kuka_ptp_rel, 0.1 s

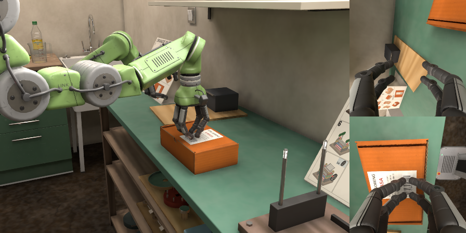R joints -19 14 60 32 48 -132 -115, 574 -34 87, 2 0 -100, -100 -3 -2, 5, tips 18 -11 147, 18 10 147, -18 10 146, -18 -10 146. L joints -8 -27 65 83 7 -90 49, 597 211 173, 73 23 -65, -61 -20 -76, 60, tips 19 38 146, 18 -38 147, -18 -38 146, -18 38 147. Torso joints 742. Base. Camera 144 -901 470, 38 87 -32, 92 -40 -1

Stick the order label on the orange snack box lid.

R: PTP_REL {A1 -0.01, A2 -0.19, A3 -0.33, A4 0.25, A5 -0.31, A6 0.47, A7 -0.30}
R: GRIP(3.7)
L: GRIP(60.3)
